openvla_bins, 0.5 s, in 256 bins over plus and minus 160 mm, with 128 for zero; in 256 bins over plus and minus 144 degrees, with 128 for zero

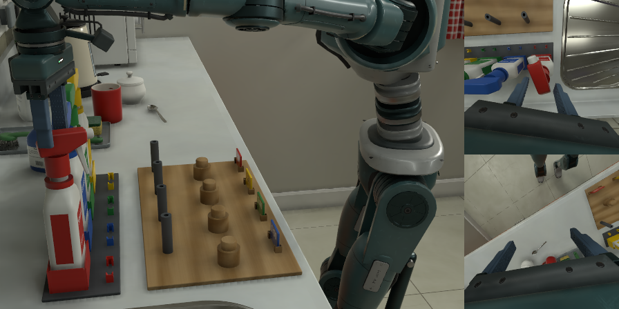R 7 -365 1535, 0 92 38, -14 38 -92, 110. L -260 -32 902, 1 93 38, -11 38 -92, 50. Base. Camera 569, 0 -92 -38

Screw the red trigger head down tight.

128 128 128 128 128 128 255 128 139 132 128 128 128 0 128 128 128
